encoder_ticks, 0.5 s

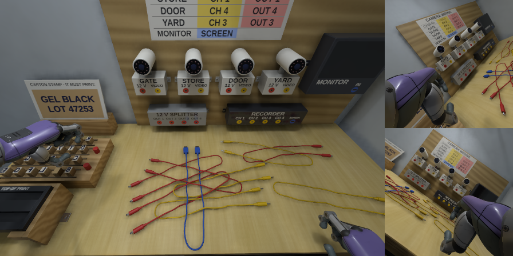R joints -31 6 34 142 80 -26 -51, 286 -300 81, 57 5 -82, 82 7 57, 17, tips 17 24 106, 17 69 107, 6 43 74, -10 40 66. L joints 21 39 29 125 73 -68 -22, 458 311 181, 39 -21 -90, -79 43 -44, 17, tips 17 -23 106, 17 -68 107, 6 -43 74, -10 -40 66. Torso joints 408. Base. Head 0 43. Camera 177 0 514, 74 0 -68, 0 -100 0
1695,2118,2438,3661,2961,1749,1462,17,17,24,106,17,69,107,6,43,74,-10,40,66,2281,2489,2383,3467,2881,1273,1799,17,17,-23,106,17,-68,107,6,-43,74,-10,-40,66,408,0,0,2048,2047,2532

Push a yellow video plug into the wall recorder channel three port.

1696,2120,2440,3659,2963,1748,1462,18,17,23,106,16,70,108,6,44,75,-10,39,66,2282,2490,2382,3469,2879,1273,1802,18,17,-23,106,17,-71,108,6,-44,74,-10,-40,66,408,1,-26,2022,2047,2532
